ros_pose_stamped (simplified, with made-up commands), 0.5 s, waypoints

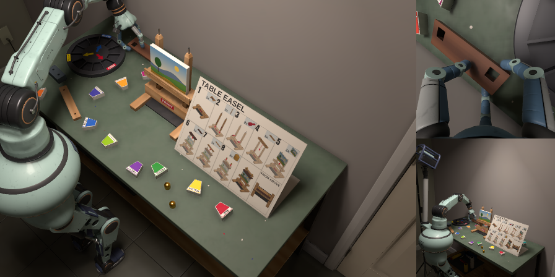R 612 205 32, 5 -42 -91, 1 91 -42, 61, tips 0 -38 147, 34 19 147, -34 19 147. Base. Camera -228 -971 1304, 43 39 -81, 67 -74 0
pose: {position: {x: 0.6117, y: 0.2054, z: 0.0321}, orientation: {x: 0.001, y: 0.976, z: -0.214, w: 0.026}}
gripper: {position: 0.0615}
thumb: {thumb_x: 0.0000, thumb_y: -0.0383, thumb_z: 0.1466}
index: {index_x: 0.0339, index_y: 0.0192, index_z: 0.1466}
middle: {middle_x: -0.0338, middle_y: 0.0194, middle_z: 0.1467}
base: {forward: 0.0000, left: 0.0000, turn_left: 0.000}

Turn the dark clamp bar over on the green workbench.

pose: {position: {x: 0.6118, y: 0.2063, z: 0.0257}, orientation: {x: 0.003, y: 0.978, z: -0.206, w: 0.031}}
gripper: {position: 0.0457}
thumb: {thumb_x: 0.0000, thumb_y: -0.0381, thumb_z: 0.1467}
index: {index_x: 0.0250, index_y: 0.0183, index_z: 0.1451}
middle: {middle_x: -0.0262, middle_y: 0.0191, middle_z: 0.1453}
base: {forward: 0.0000, left: -0.0001, turn_left: 0.000}
